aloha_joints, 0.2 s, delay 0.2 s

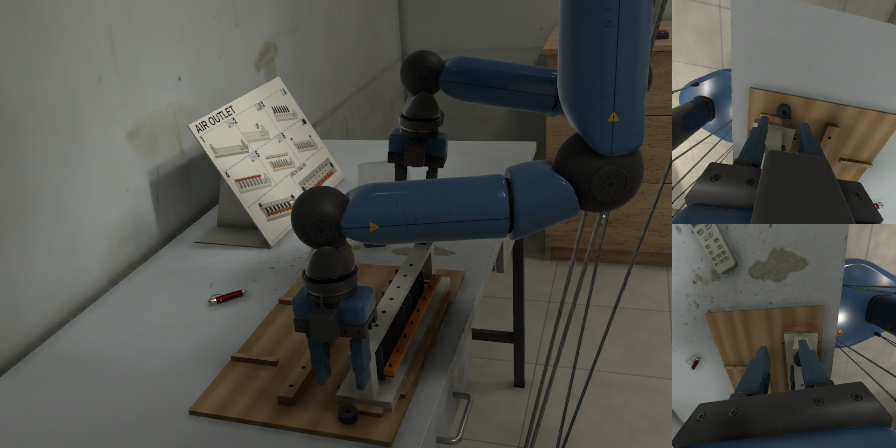R joints -19 -10 114 0 -96 -76, 379 -109 155, 12 5 -99, -99 -10 -12, 40. L joints 18 -8 99 0 -92 72, 369 310 83, -1 -1 -100, 100 0 -1, 43. Torso joints 788. Base. Camera 40 1060 645, 36 -85 -39, -93 -34 -10
[0.318, -0.135, 1.725, 0.005, -1.598, 1.251, 0.46, -0.340, -0.178, 1.985, 0.005, -1.682, -1.331, 0.43, 0.788, 0.000, 0.000, 0.000]

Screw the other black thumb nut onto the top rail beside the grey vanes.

[0.314, -0.124, 1.610, 0.002, -1.489, 1.250, 0.46, -0.416, -0.148, 1.932, 0.005, -1.726, -2.134, 0.43, 0.788, 0.000, 0.000, 0.000]
